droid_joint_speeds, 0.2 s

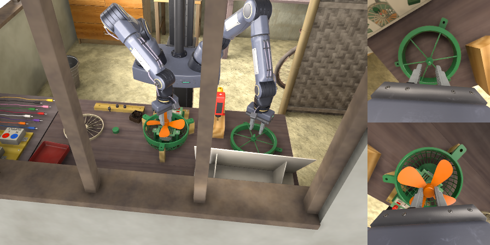R joints -11 56 21 89 -45 55 12, 480 -1 125, 0 0 -100, 70 -71 0, 28. L joints 15 39 -16 94 -12 39 -50, 456 407 95, 0 0 -100, -53 -85 0, 36. Torso joints 580. Base. Camera 1511 174 1085, -73 -7 -68, -10 99 1

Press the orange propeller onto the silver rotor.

[-0.01, 0.01, 0.00, -0.01, 0.00, -0.01, 0.01, 0.86, 0.00, 0.00, 0.00, 0.00, 0.00, 0.00, 0.00, 0.68, 0.000, 0.000, 0.000, 0.00]
